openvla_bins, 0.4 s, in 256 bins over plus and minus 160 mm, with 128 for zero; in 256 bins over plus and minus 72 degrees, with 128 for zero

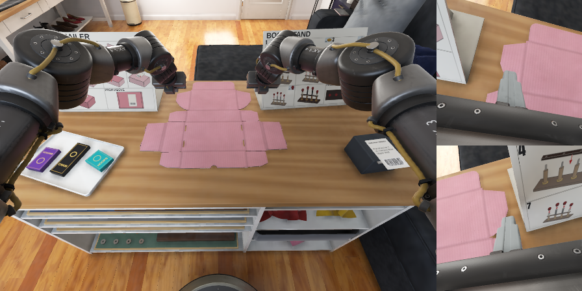R 157 -227 812, 0 3 100, 100 0 0, 0. L -172 -226 811, 0 3 100, 100 0 0, 0. Base. Head 0 50. Camera 580, 0 -64 -77

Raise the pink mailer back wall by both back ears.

115 161 171 128 128 127 0 125 163 169 128 127 127 0 128 128 128 128 128
